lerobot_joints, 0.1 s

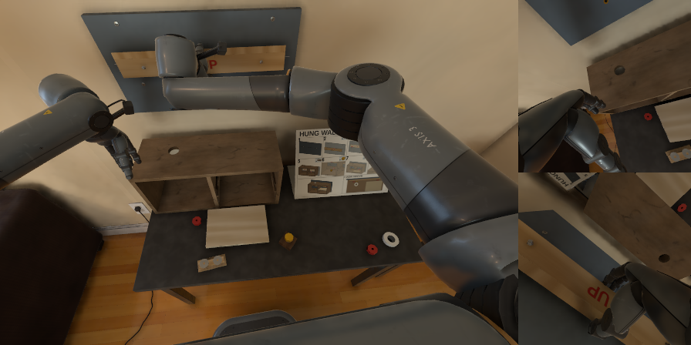R joints 90 21 -83 70 38 -68 -95, 776 53 522, 100 -6 3, 3 -1 -100, 65, tips 17 7 124, 27 88 125, 6 88 125, -16 88 121. L joints 46 70 -46 108 73 -87 62, 552 280 356, -45 -13 -88, -84 -27 47, 96, tips 17 13 122, 29 -106 123, 6 -107 125, -18 -107 121. Torso joints 702. Base. Head -9 52. Camera 125 -11 810, 61 -9 -78, -15 -99 0
{"right_j1.pos": 89.6, "right_j2.pos": 21.1, "right_j3.pos": -82.8, "right_j4.pos": 70.3, "right_j5.pos": 38.3, "right_j6.pos": -68.4, "right_j7.pos": -94.7, "right_grip.pos": 67, "right_thumb_x.pos": 17.2, "right_thumb_y.pos": 6.8, "right_thumb_z.pos": 123.8, "right_index_x.pos": 27.3, "right_index_y.pos": 87.8, "right_index_z.pos": 124.8, "right_middle_x.pos": 5.6, "right_middle_y.pos": 88.4, "right_middle_z.pos": 124.7, "right_ring_x.pos": -16.3, "right_ring_y.pos": 88.2, "right_ring_z.pos": 121.1, "left_j1.pos": 46.5, "left_j2.pos": 70.5, "left_j3.pos": -46.1, "left_j4.pos": 107.9, "left_j5.pos": 72.7, "left_j6.pos": -87.3, "left_j7.pos": 61.5, "left_grip.pos": 100, "left_thumb_x.pos": 16.9, "left_thumb_y.pos": 12.7, "left_thumb_z.pos": 122.0, "left_index_x.pos": 29.1, "left_index_y.pos": -106.0, "left_index_z.pos": 123.5, "left_middle_x.pos": 5.6, "left_middle_y.pos": -106.9, "left_middle_z.pos": 124.6, "left_ring_x.pos": -18.0, "left_ring_y.pos": -107.0, "left_ring_z.pos": 121.0, "t1.pos": 702.0, "forward.pos": 0.0, "left.pos": 0.0, "turn_left.pos": 0.0, "pan.pos": -8.7, "tilt.pos": 51.7}

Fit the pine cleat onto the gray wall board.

{"right_j1.pos": 89.7, "right_j2.pos": 20.5, "right_j3.pos": -82.8, "right_j4.pos": 68.9, "right_j5.pos": 38.5, "right_j6.pos": -67.7, "right_j7.pos": -95.3, "right_grip.pos": 52, "right_thumb_x.pos": 19.7, "right_thumb_y.pos": 41.8, "right_thumb_z.pos": 117.8, "right_index_x.pos": 25.2, "right_index_y.pos": 65.0, "right_index_z.pos": 122.7, "right_middle_x.pos": 5.6, "right_middle_y.pos": 77.7, "right_middle_z.pos": 122.8, "right_ring_x.pos": -16.2, "right_ring_y.pos": 83.7, "right_ring_z.pos": 121.1, "left_j1.pos": 46.4, "left_j2.pos": 70.6, "left_j3.pos": -46.1, "left_j4.pos": 108.0, "left_j5.pos": 72.7, "left_j6.pos": -87.3, "left_j7.pos": 61.6, "left_grip.pos": 100, "left_thumb_x.pos": 16.9, "left_thumb_y.pos": 12.7, "left_thumb_z.pos": 122.0, "left_index_x.pos": 29.1, "left_index_y.pos": -106.0, "left_index_z.pos": 123.5, "left_middle_x.pos": 5.6, "left_middle_y.pos": -106.9, "left_middle_z.pos": 124.6, "left_ring_x.pos": -18.0, "left_ring_y.pos": -107.0, "left_ring_z.pos": 121.0, "t1.pos": 702.1, "forward.pos": 0.0, "left.pos": 0.0, "turn_left.pos": 0.0, "pan.pos": -8.7, "tilt.pos": 51.7}
